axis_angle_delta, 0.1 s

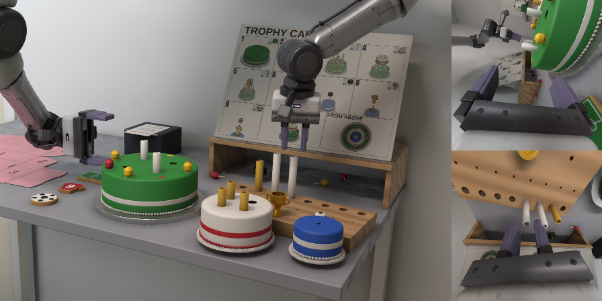R -100 -261 155, 10 -5 -99, 42 91 0, 28. L 148 97 110, -64 -77 0, 0 0 -100, 94. Base. Camera -1219 235 465, 92 -29 -26, -29 -96 4

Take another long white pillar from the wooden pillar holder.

right position: -0.1 0.0 -0.8; rotation: 0.05 -0.11 -0.99 2.6
left position: 0.0 0.0 0.0
base: 0.0 0.0 0.0
